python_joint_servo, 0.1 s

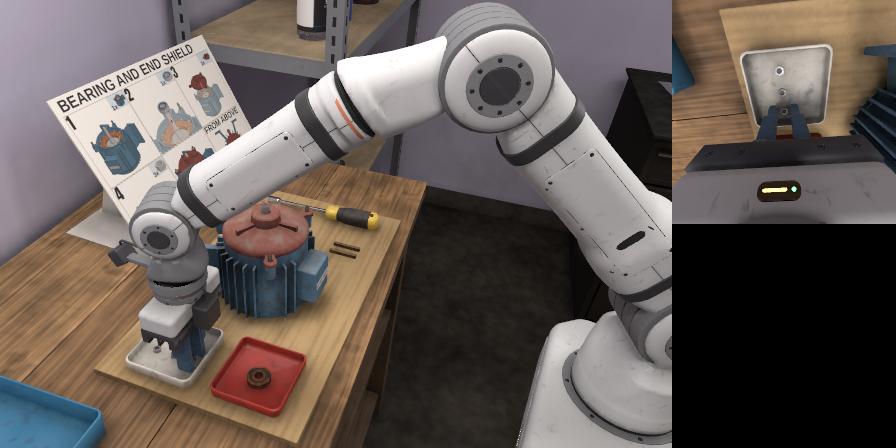R joints -26 40 87 0 53 18, 602 264 30, -1 0 -100, 14 -99 0, 19. Torso joints 395. Camera 227 622 602, 35 -74 -57, -89 -46 5
arm.servo_j([-0.452, 0.701, 1.517, 0.004, 0.933, 0.313])
arm.gripper.move(0.019)
torso.move(0.395)

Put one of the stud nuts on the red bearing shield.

arm.servo_j([-0.452, 0.701, 1.518, 0.004, 0.932, 0.305])
arm.gripper.move(0.000)
